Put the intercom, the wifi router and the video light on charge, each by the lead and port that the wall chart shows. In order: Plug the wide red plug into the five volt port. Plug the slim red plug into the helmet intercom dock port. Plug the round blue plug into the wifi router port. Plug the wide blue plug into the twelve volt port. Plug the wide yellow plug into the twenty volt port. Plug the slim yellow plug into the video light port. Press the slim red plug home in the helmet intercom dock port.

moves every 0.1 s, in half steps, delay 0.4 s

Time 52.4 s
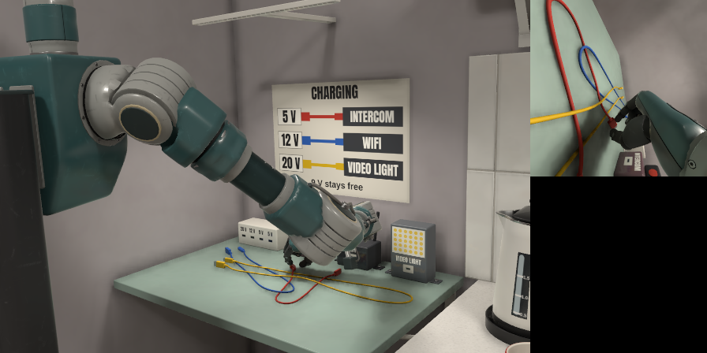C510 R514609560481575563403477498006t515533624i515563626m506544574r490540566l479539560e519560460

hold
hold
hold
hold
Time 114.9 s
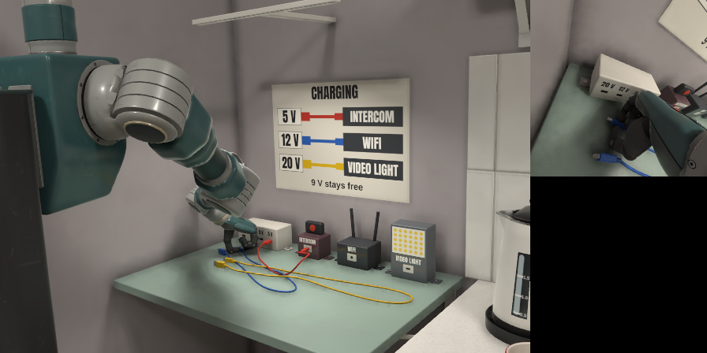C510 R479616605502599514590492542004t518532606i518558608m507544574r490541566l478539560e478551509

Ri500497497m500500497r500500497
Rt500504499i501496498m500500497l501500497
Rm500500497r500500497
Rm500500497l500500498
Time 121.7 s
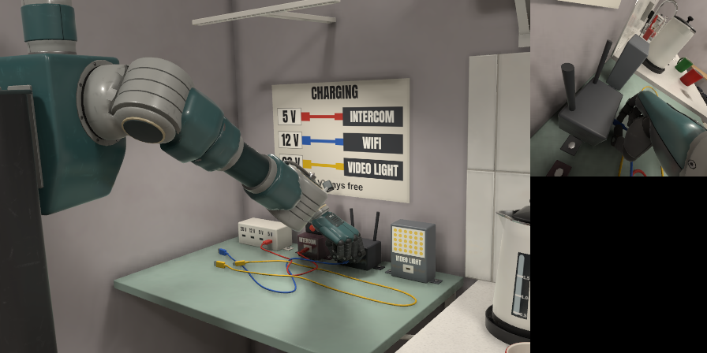C510 R546610556513599509577496436000t517536606i519555608m507545563r490543556l478542551e509553487

hold
hold
R500498504
R497498498
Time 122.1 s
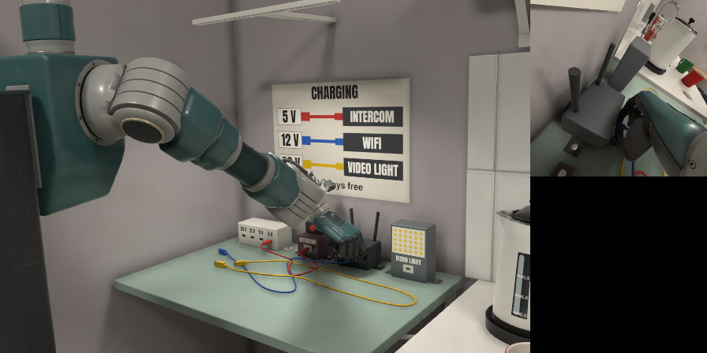C510 R547610558513599509577496436000t516536606i519555608m507545563r490543556l478542551e508552489

R492500493
R490500489
hold
R491498492
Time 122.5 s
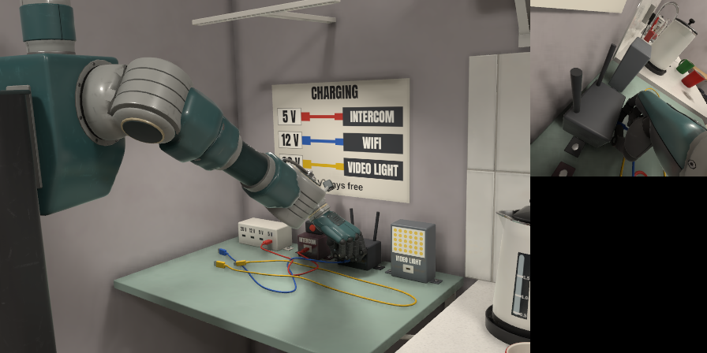C510 R547610558513599509577496436000t516536606i519555608m507545563r490543556l478542551e508552489

hold
Rt501518489
hold
R498496496500500500500
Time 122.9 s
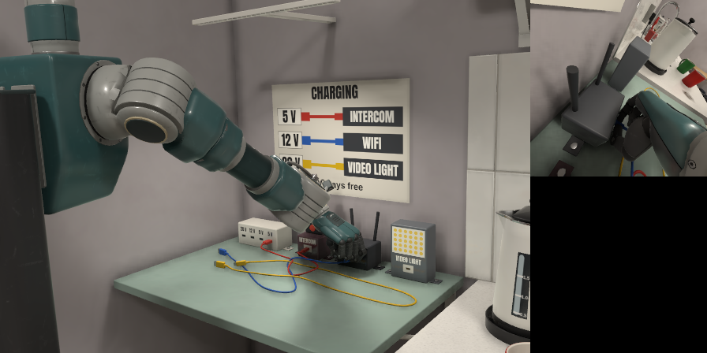C510 R547610557513599510577496437000t518536606i519554608m507545563r490543556l478542551e509553487

hold
hold
R496498495
Rt501516490i504484489
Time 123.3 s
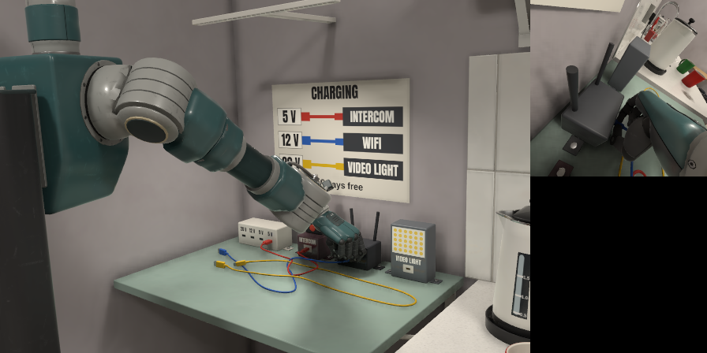C510 R547610557513599510577496437000t518536606i519554608m507545563r490543556l478542551e510554486

R494500494t500508496i501492496
R492500490t500499500i500499500
R492502490t500499500i500501500
Rt500499500i500502500
Rt500498500i500503499
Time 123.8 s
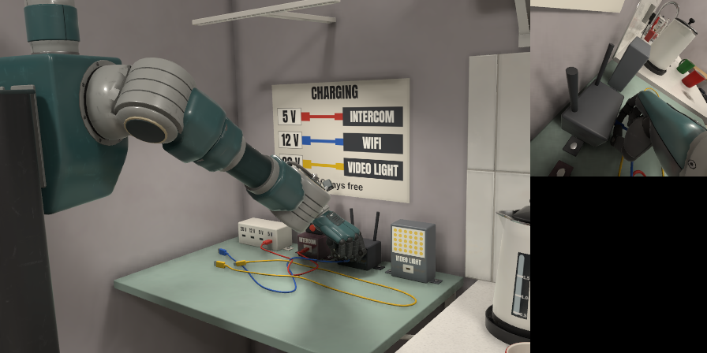C510 R547610557513599510577496437000t518536606i519554608m507545563r490543556l478542551e510553486

Rt499496500i499504500
Rt499492500i499509499m500499505r500499502l501498502
Rt499492501m500498507r500498506l500499502
Rt500498500m500498507r500499504l501498506
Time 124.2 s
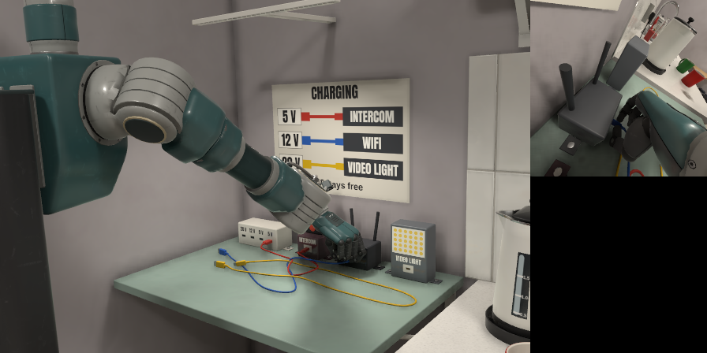C510 R546610556513599510577496437002t518534607i519556609m507545563r490543556l478542551e510554486

Rt500503500i500501500m499500506l500499504
Rr500500502
Rm500501503l500500502
Rr500500502
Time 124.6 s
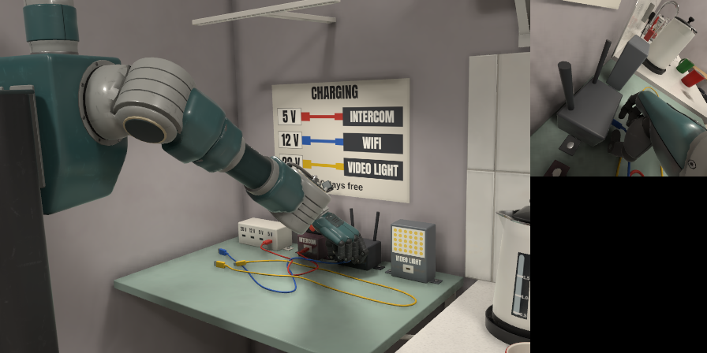C510 R546610556513599510577496437014t517525607i518565608m507543569r490541560l478540553e510554486

R497496498r500500502l501500502
R494484494r500500502
R488470488r500500502l501500501
R481458477
R473456468r500499501
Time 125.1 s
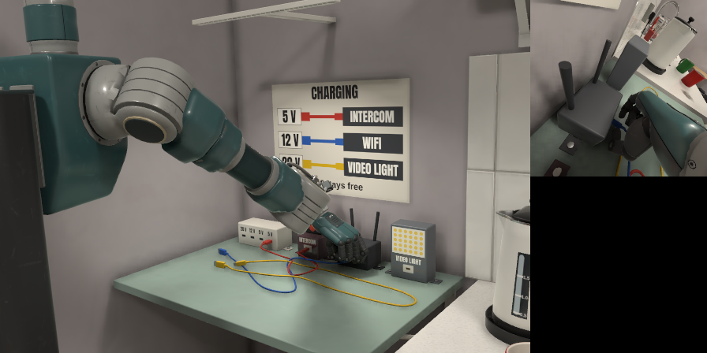C510 R546610556513599510577496437010t517529607i518565608m506544574r490541563l478539558e510554486

R471460467
R475468471
R482480483
hold
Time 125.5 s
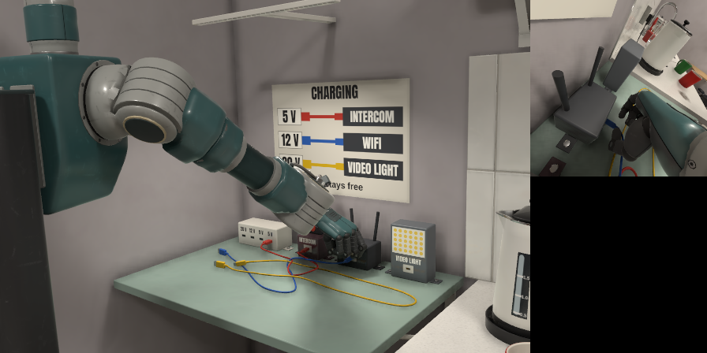C510 R544606554513599510577496437010t517529607i518565608m506544574r490541565l479539559e512554483

R495498497
hold
hold
hold
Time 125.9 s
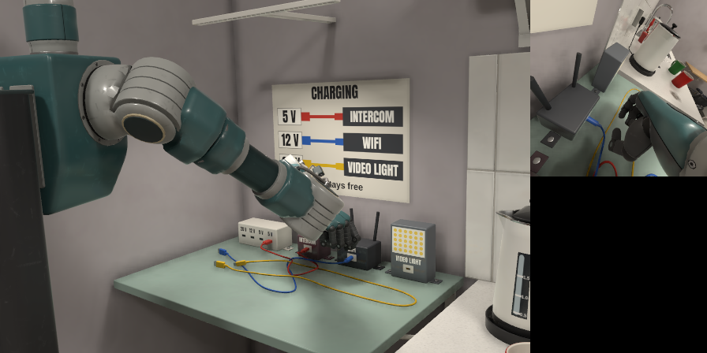C510 R540599549513599510577496437010t517529607i518565608m506544574r490540566l479539559e515555478

hold
R497500501
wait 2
R498498499
hold
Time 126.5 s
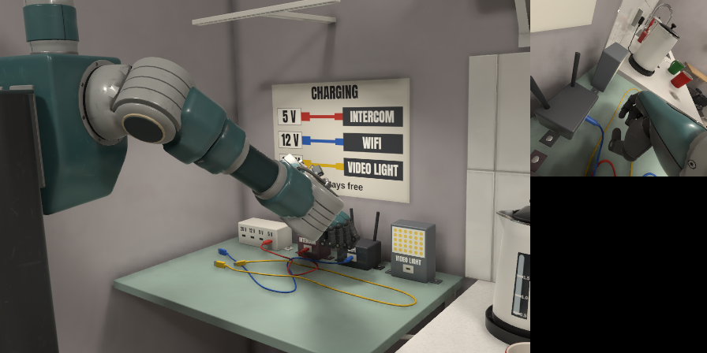C510 R539599548513599510577496437010t517529607i518565608m506544574r490540566l479539559e515555478

hold
Ri500500501
Rt501496506i499505508
Rt500484515i497519516
Rt502470516i498532514
Rt499468510i499531506
Rt498476502
Rt497488498i501507498
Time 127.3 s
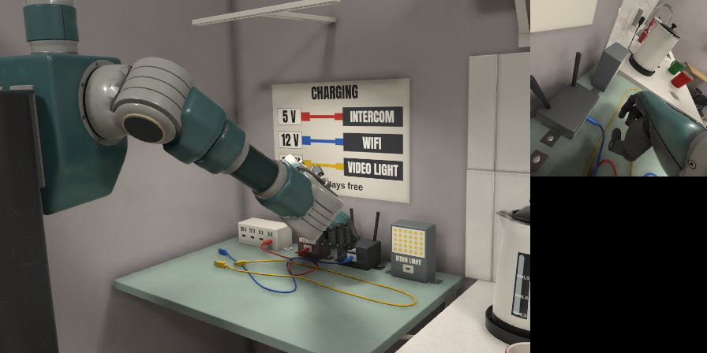C510 R540599549513599510577496437012t518528608i517567611m506544574r490540566l479539559e514555478

hold
Ri500502499
R494496499498496503500t499503501i499497501
R484492500493486512500t499509501i499492500
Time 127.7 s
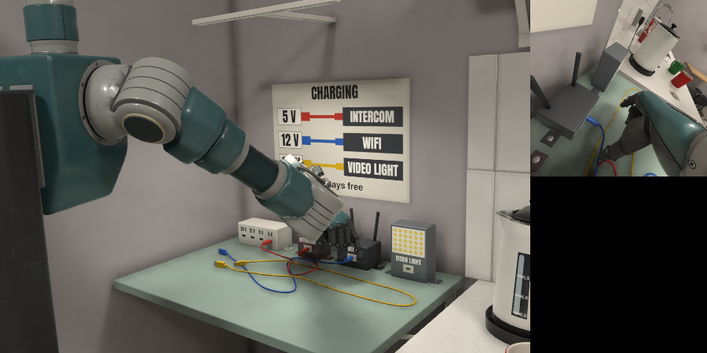C510 R540599549513599510577496437067t517492624i515604624m506544574r490540566l479539559e514555478

R474486501490472522500t500514501i500489500
R466480503486458529500t500513500i500490499
R459476504485448533500t500511500i500490500e521478496
R454476503483444537500t500512500i500488500
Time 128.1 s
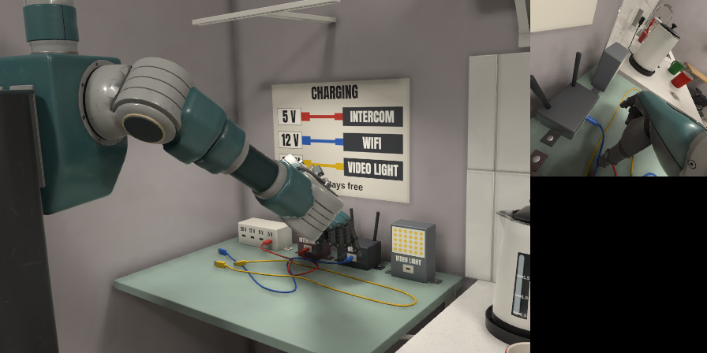C510 R539599549512599509578496437069t515489623i515601625m506544574r490540566l479539559e515555478

R453478505483440537500t500513500i500488500
R453484512487436534500t500511500i500488500
R455488522491436532500t500509500i500495500
R456496528492434533500t500508500i500495500
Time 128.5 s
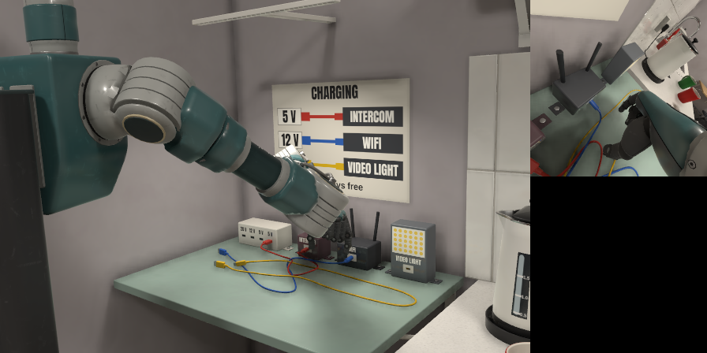C510 R533596549493600500591507460045t515505624i515587625m506544574r490540566l479539559e517553477

R457500533493434531500t500502499i500494499
R457502533497432528500t500499500i500499500
R457502533501432526500t500499500i500499500
R456500532503432523500t501511498i501490498m500500498r500500499l500500499
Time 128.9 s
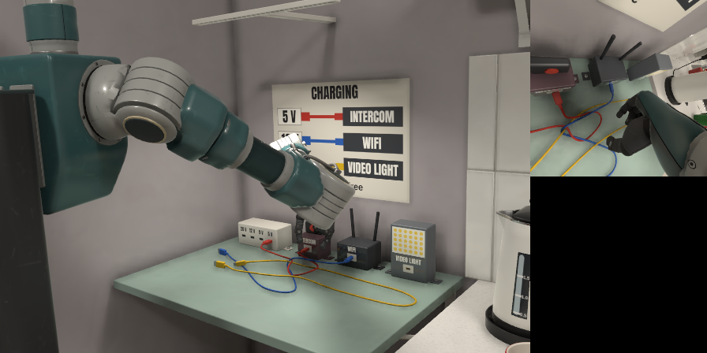C510 R523593551473595483596527499024t515519625i515573625m506544574r490540566l479539559e519549477

R456500532506432522500t500503500i500499500m499500500r500500501l500500501
R456500532508430521500t500506499i500495499m499500500r501500500l501500500e492490521
R456500532510430518500t499497501i499505501m500500501r500500501l500500501
R455500529514430515500t500498501
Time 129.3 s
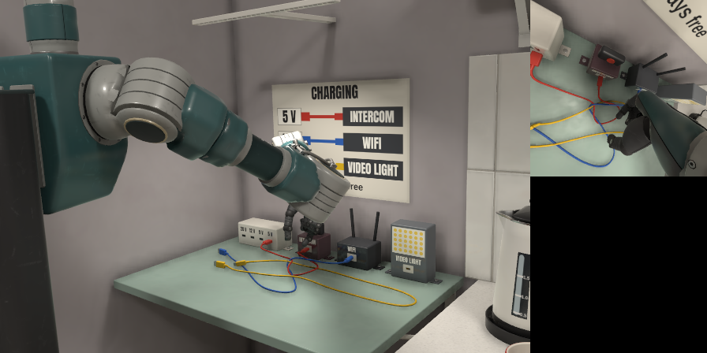C510 R515593557467587465579546540021t515521624i515570625m506544574r490540566l479539559e518548482

R453500528517430515500
R453500528518430513500i500501500
R453498528522432510500
R453500528524432510500
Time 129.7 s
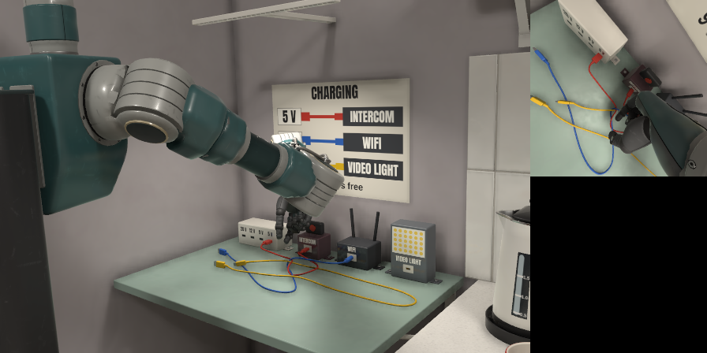C510 R507593564475585453543553573012t515527624i515565625m506544574r490540566l479539559e516546486

R454500527525432508500
R455500525529434506500
R454498524532434505500
R454498524533436503500
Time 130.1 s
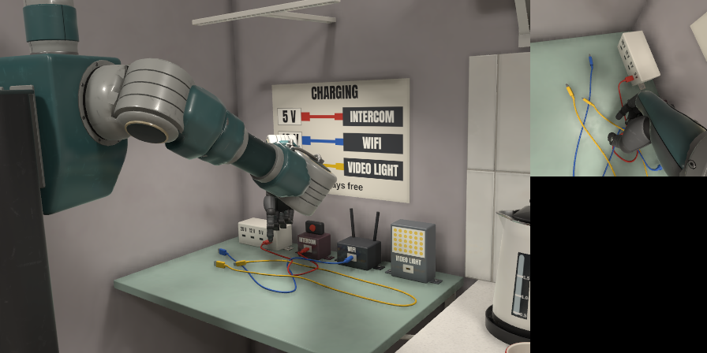C510 R498594570490589455498545589016t515525625i515569625m506544574r490540566l478539560e513546489

R455498525537436501500
R456500523539438500500
R456500523541440496500
R457500521542442495500
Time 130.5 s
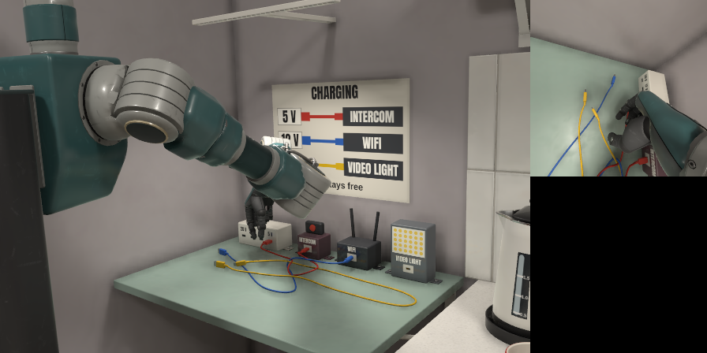C510 R490594576504596471455528585016t515525625i515569625m506544574r490540566l478539560e510548490

R457502521545442494500
R460504521548446493500
R462504522546450492500e492514493
R465508521543456493500
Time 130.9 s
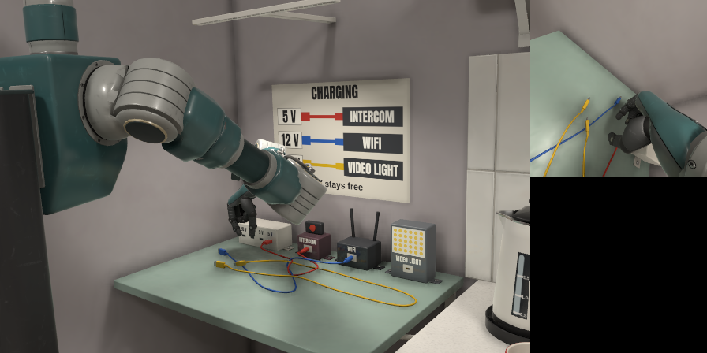C510 R482594583511599500422509562016t515525625i515569625m506544574r490540566l478539560e508551490

R467514520539462493500
R472530521535468492500
R474540520532474493500
R480540518525480496500
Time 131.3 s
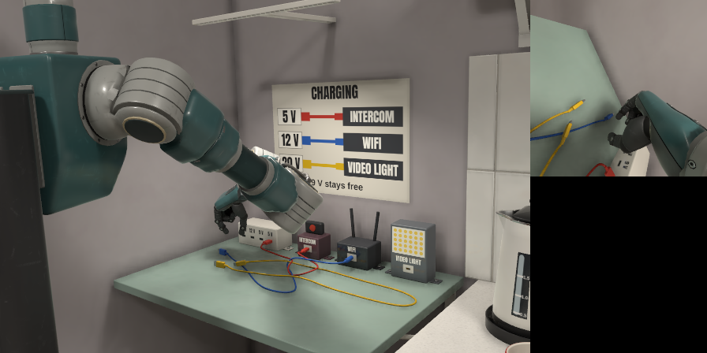C510 R474595589509593535404499529016t515525625i515569625m506544574r490540566l478539560e506555488

R484532511518486497500
R491514507
hold
hold
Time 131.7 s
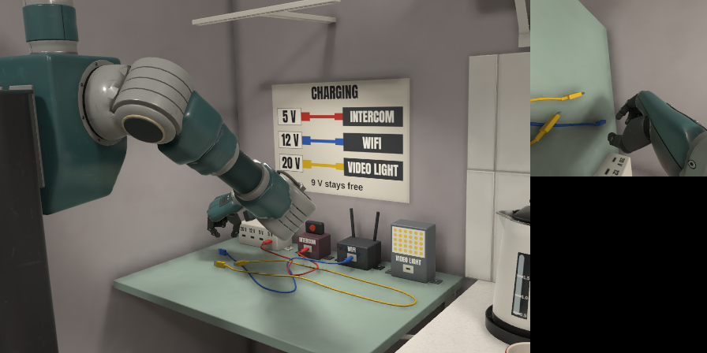C510 R468600594503581558400499505016t515525625i515569625m506544574r490540566l478539560e503558488

hold
R500520500501498498500
R501540503
R499546502500498500500
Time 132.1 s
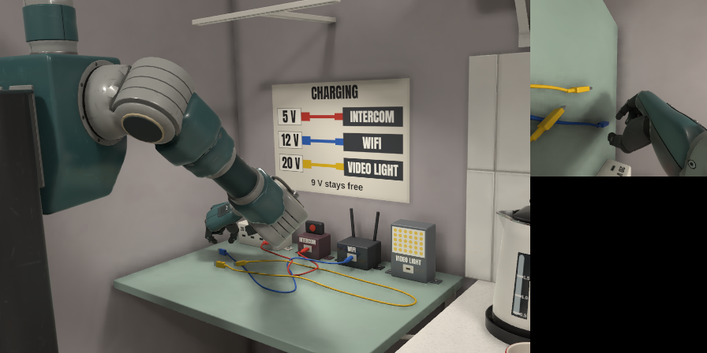C510 R466604596500576565400501499016t515525625i515569625m506544574r490540566l478539560e500560488

R501534503
R509518512
R519506523
R524502526
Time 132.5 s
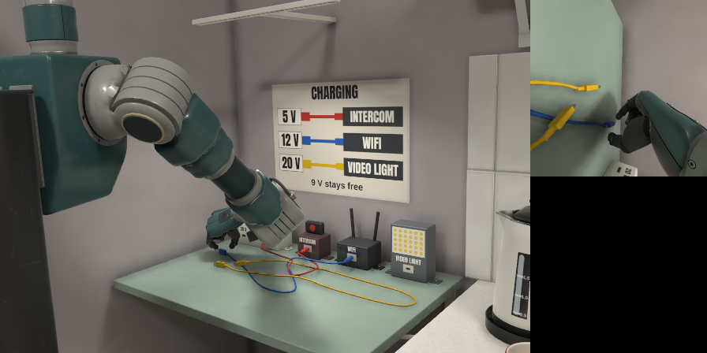C510 R467609597500576565400501498016t515525625i515569625m506544574r490540566l478539560e498561489

R525504521t501499500
R525502517
R525502512t502498500
R527502509
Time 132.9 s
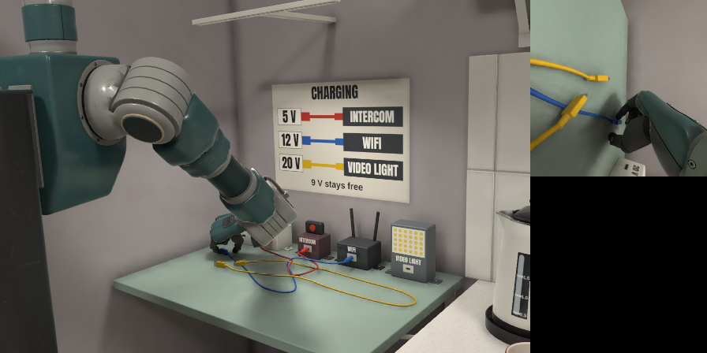C510 R470612600499576565400501498016t514526624i515569625m506544574r490540566l478539560e495561492

R525502505t502498500
R517502503t502497500
R507500500t502497501
R498486496498498503500t502498501
